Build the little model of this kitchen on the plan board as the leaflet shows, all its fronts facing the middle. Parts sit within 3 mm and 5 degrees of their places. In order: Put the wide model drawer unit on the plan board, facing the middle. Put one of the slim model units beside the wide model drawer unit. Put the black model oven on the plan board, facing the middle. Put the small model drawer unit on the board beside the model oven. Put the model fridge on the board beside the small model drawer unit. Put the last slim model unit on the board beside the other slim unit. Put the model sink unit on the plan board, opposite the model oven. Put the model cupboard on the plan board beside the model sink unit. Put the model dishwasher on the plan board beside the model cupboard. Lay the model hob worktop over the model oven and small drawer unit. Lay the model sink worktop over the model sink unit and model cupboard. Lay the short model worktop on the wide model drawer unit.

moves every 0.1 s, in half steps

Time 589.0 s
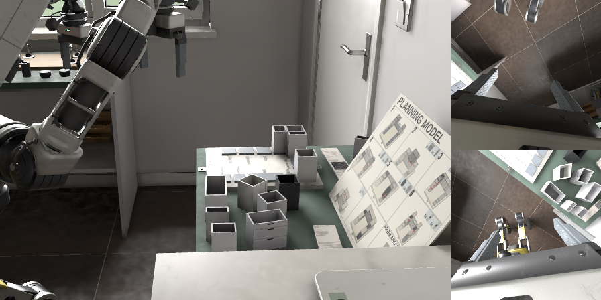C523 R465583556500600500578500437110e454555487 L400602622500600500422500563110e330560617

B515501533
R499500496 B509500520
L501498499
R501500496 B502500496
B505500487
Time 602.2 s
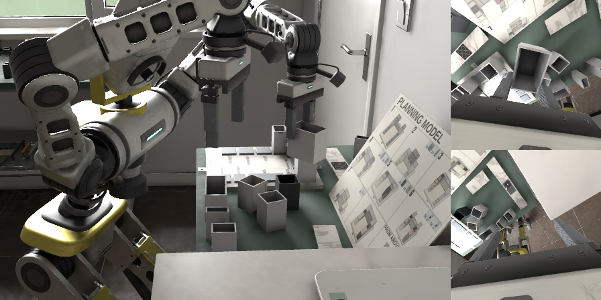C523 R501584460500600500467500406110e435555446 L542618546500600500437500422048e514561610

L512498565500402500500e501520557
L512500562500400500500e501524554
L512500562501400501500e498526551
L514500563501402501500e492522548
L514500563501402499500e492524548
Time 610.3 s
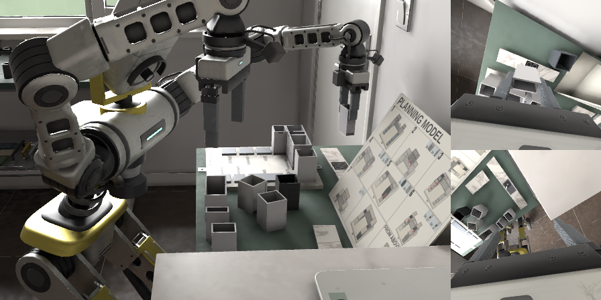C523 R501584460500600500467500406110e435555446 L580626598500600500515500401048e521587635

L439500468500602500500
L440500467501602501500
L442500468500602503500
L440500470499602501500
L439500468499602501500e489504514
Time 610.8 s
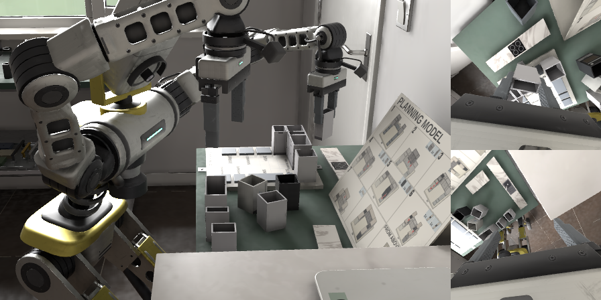C523 R501584460500600500467500406110e435555446 L563626589500600500427500432048e517590641

L440500467500600500500e490498510
L443500470500594500500
L457500478499574501500
L472502486500550503500
L486508492501524501500
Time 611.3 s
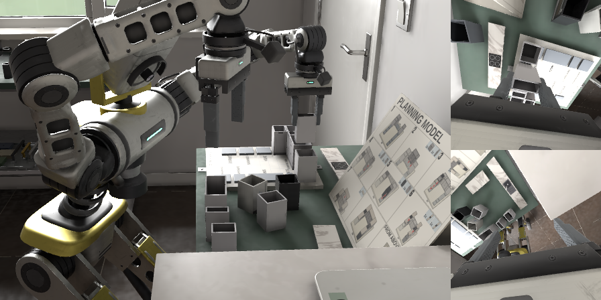C523 R501584460500600500467500406110e435555446 L551627583500600500400500494048e516590643

L496514496500508500500
L500510500
hold
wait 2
L500502500
L500508500
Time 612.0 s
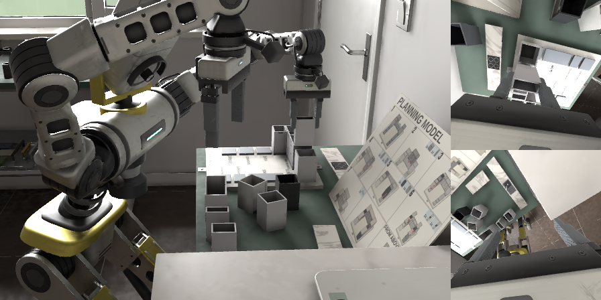C523 R501584460500600500467500406110e435555446 L551628583500600500400500495048e516591643

L500512500
L501512499
L501510499
L500508500
hold
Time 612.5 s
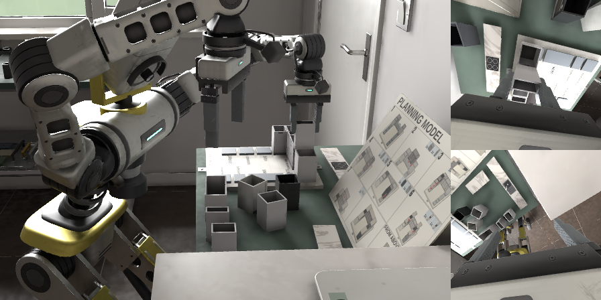C523 R501584460500600500467500406110e435555446 L551631583500600500400500495048e516592644

L500502500
hold
hold
L500514500
L500530500
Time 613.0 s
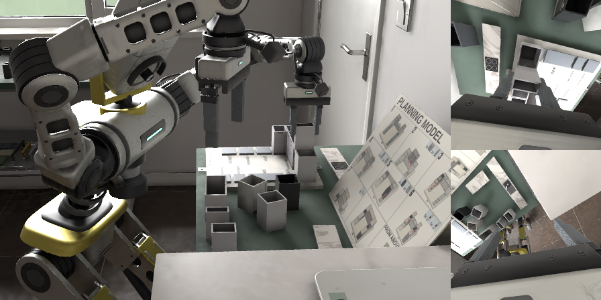C523 R501584460500600500467500406110e435555446 L551634583500600500400500495048e516593644

L500548503
L500558500
L500552500e499508504
L500536500e497506506
L500522500
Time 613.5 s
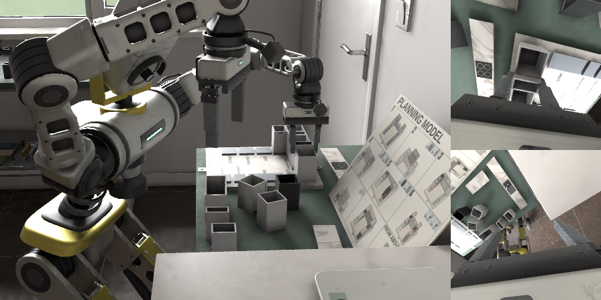C523 R501584460500600500467500406110e435555446 L551646583500600500400500495048e516596646

L500516500
L500510500
L500506500
L500504500
hold
hold
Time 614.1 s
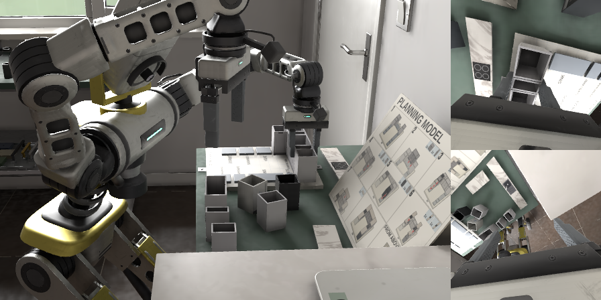C523 R501584460500600500467500406110e435555446 L551648583500600500400500495048e516598646

L500500500500500500511
hold
hold
hold
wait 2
L500484500
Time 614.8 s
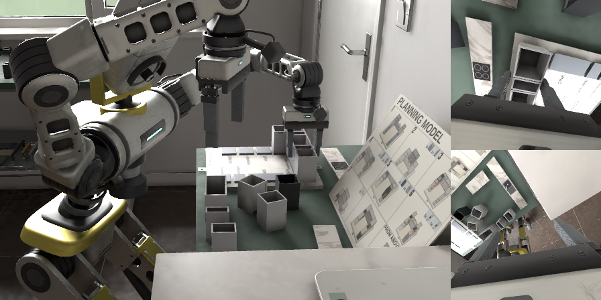C523 R501584460500600500467500406110e435555446 L551648583500600500400500495059e516598646

L500464500
L500436500
L500416500
L500428500
L500454500
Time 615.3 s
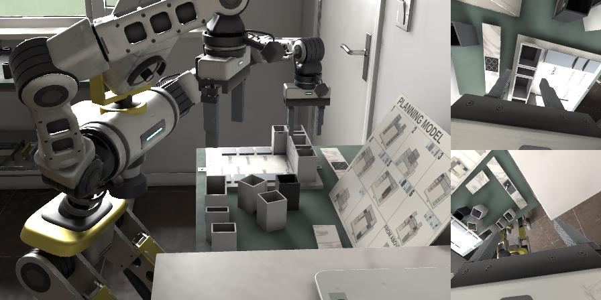C523 R501584460500600500467500406110e435555446 L551632583500600500400500495059e516593644

L500478500
hold
hold
hold
B496500501
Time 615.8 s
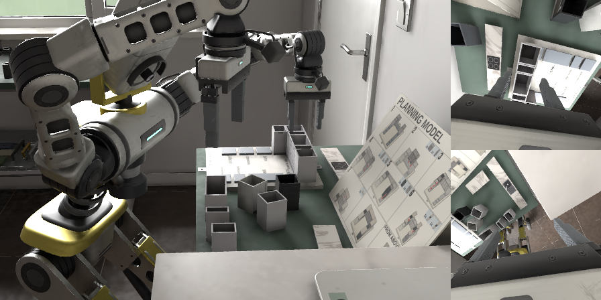C523 R501584460500600500467500406110e435555446 L551629583500600500400500495059e516592644

B484500503
B468500505
B455500507
B449500508
B450499509
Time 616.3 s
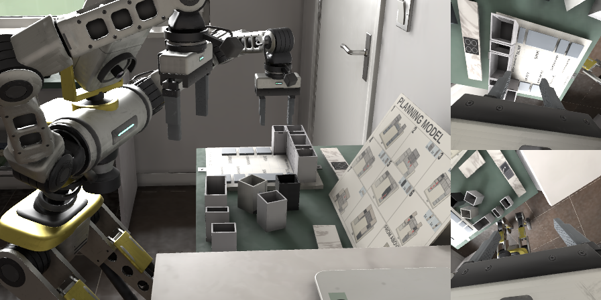C523 R486584467500600500469500405110e420555452 L533629591500600500400500493059e497592651

B457499507
B471500505
B488500502
hold
hold
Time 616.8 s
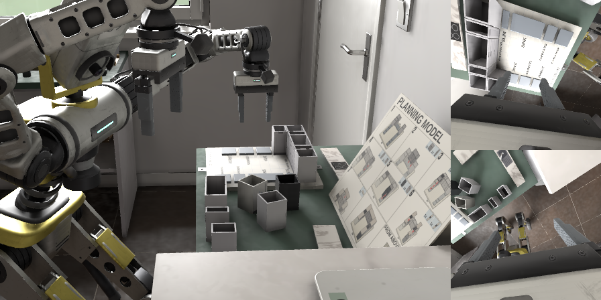C523 R475584472500600500470500404110e409555456 L520629597500600500400500492059e483592656

hold
hold
hold
L503520489
L508540472
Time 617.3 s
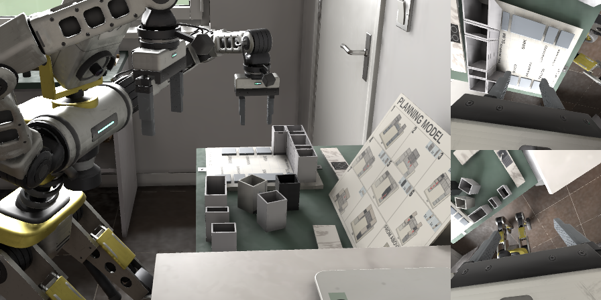C523 R475584472500600500470500404110e410555456 L520631596500600500400500492059e484592656

L520542436
L531530399
L538514378
L539504371e553476385
L539500368499498499500e545478373
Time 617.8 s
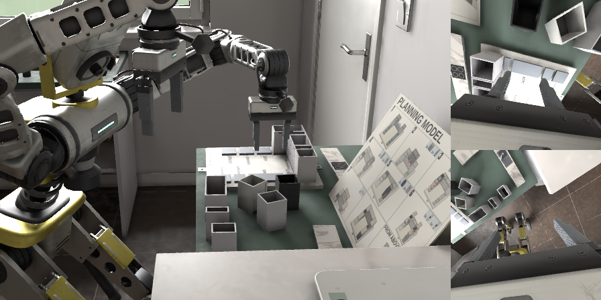C523 R475584472500600500470500404110e409555456 L530638566500600500400500491059e497588634

L538498369e535488369
L535502381e524500378
L531506402e513506398
L519514440
L508522474
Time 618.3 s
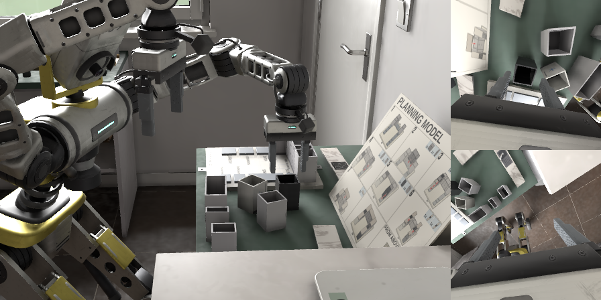C523 R475584472500600500470500404110e409555456 L537640541500600500400500491059e503588605

L504516496
hold
hold
hold
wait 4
L502502507
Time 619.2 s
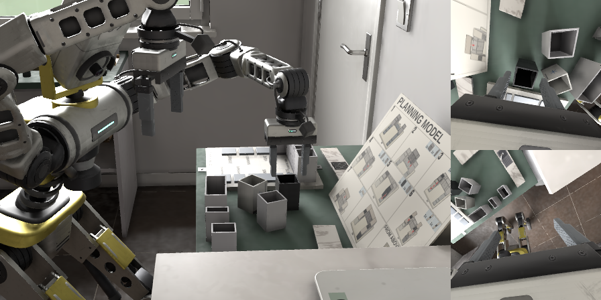C523 R475584472500600500470500404110e409555456 L537641541500600500400500491059e503589604

L500510514
L500530511
L500546503
L500542500
L500528500
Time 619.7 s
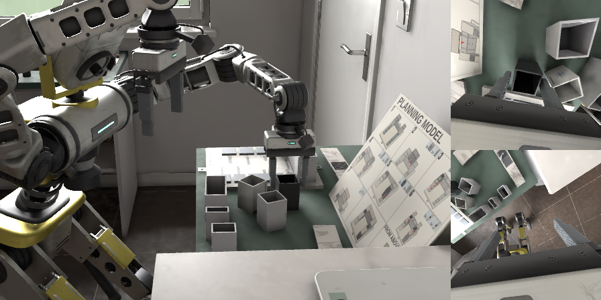C523 R475584472500600500470500404110e409555456 L537650542500600500400500491059e504592607

L500514500
hold
hold
L500500500501500501484
hold
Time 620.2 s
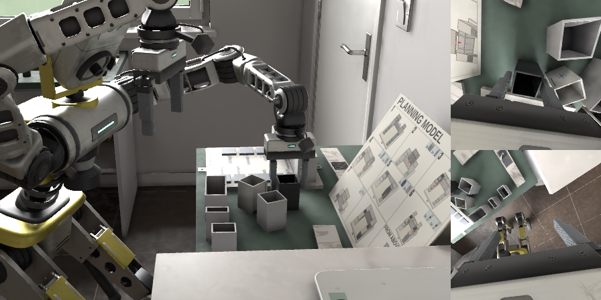C523 R475584472500600500470500404110e409555456 L537651542500600500400500491048e505593607

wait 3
L500500500500500500494
hold
hold
L500484500
L500462503
L499430516499508499500
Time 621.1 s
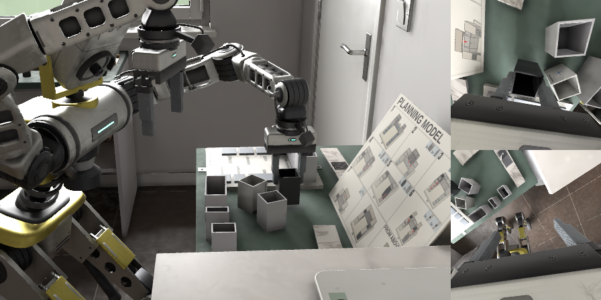C523 R475584472500600500470500404110e409555456 L537647543500600500400500491048e504592607

L495406534500522500500
L490398568500544500500
L485406599500562500500
L482436619500572500500
L482470622501578501500e470504602
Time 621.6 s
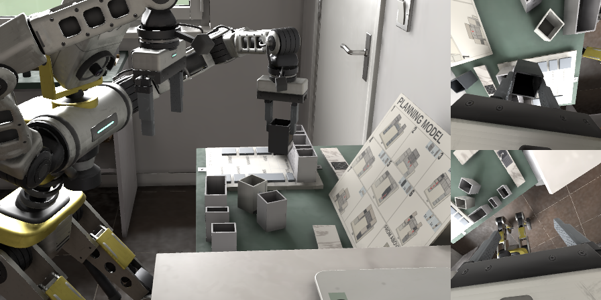C523 R475584472500600500470500404110e409555456 L534623567501600499409501542048e499585625

L482490622501578501500e466516601
L481498623501578501500e463526598
L482502625501578501500e458532593
L483502623503578500500
L482502619503576500500
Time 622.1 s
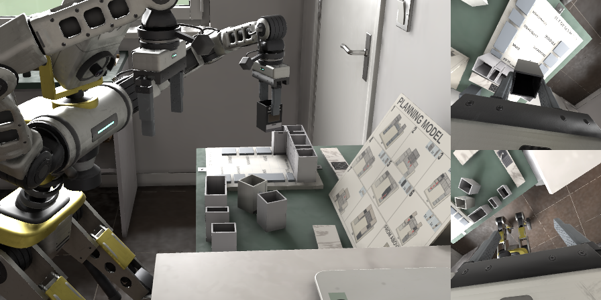C523 R475584472500600500470500404110e409555456 L529622600501600500461500592048e488592651

L483502612501570501500
L488506581501552501500
L492514548500532500500
L497538520
L500564506
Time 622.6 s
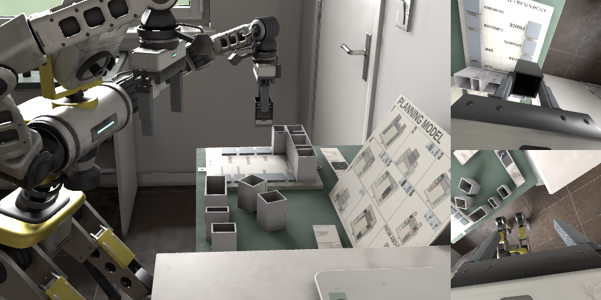C523 R475584472500600500470500404110e409555456 L526629616500600500494500600048e479600663

L500580500501500501500
L500582500
L500560500
L500534500e493506507
L500514500e493496504
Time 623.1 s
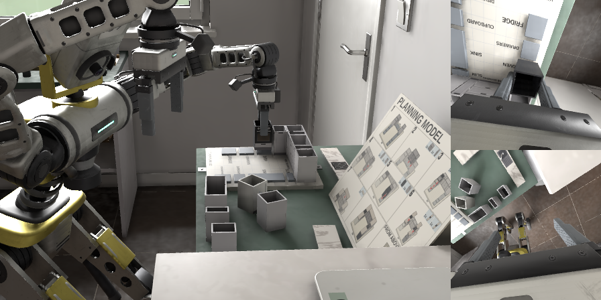C523 R475583472500600500470500404110e409555456 L526644616500600500494500600048e477605666

Le496496501
hold
hold
hold
L504504499
L507508498
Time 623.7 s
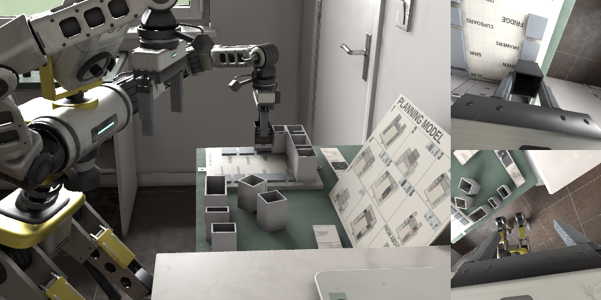C523 R475584472500600500470500404110e410556456 L527645616500600500494500600048e476605666

L506508500
L503510500
L501512501
L499512501
hold
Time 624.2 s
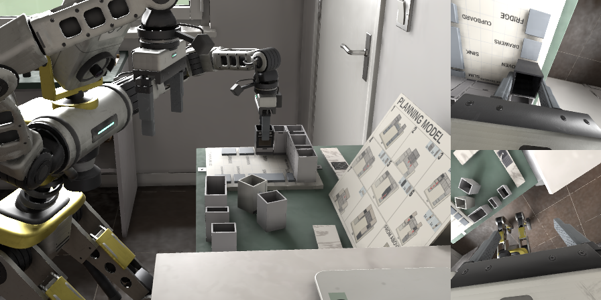C523 R475584472500600500470500404110e410556456 L527648616500600500494500600048e477605666

L500502500
hold
hold
L500500500500500500512
hold
hold
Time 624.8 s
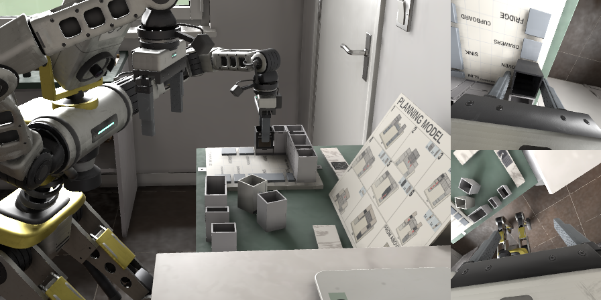C523 R475584472500600500470500404110e410556456 L527648616500600500494500600060e476606666

hold
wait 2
L500480500
L500458500
L500450497
L500454489500500500504
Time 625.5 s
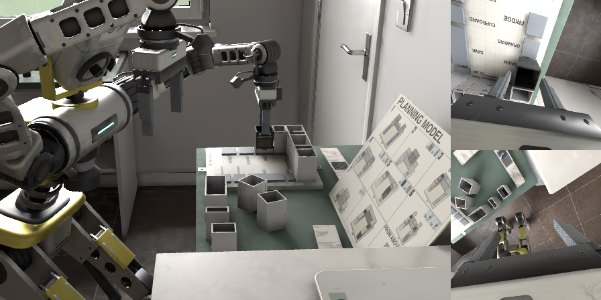C523 R475584472500600500470500404110e410556456 L527641616500600500494500600060e477604665

L499472460500496500500
L500492428500492500500
L500500397500490500500
L500500374500488500500
L498500364500486500500e561464414
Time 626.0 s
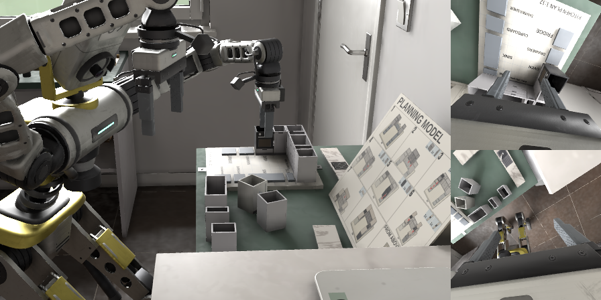C523 R475584472500600500470500404110e410556456 L527637598500600500488500599064e489598653

L498502364500486500500e555464406
L499500366499486499500
L499500366499486499500
L499500366497486500500
L498500364499486501500
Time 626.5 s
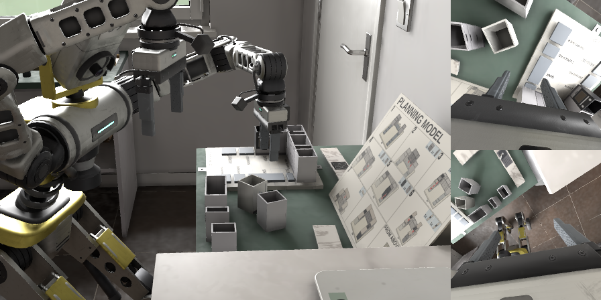C523 R475584472500600500470500404110e409555456 L527637557500600500474500596064e502591623

L499500366500486500500e514488374
L499500368499486499500e502490371
L500502383499488499500
L500506402499490499500
L502516441
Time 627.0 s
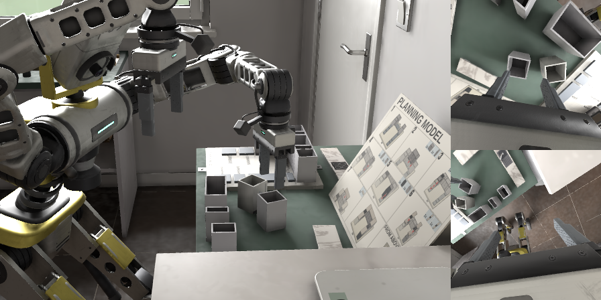C523 R475584472500600500470500404110e409555456 L526638523499600501462499593064e502590590

L502524477499498499500
L504516496
L503506500
hold
hold
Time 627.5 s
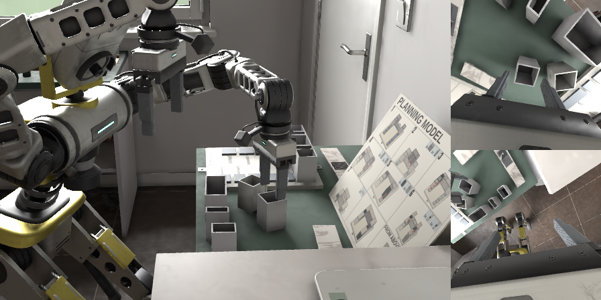C523 R475584472500600500470500404110e409555456 L526641520500600500461500592064e502592588

L501506501
L500516503
L500534503
L500544500
L500538500
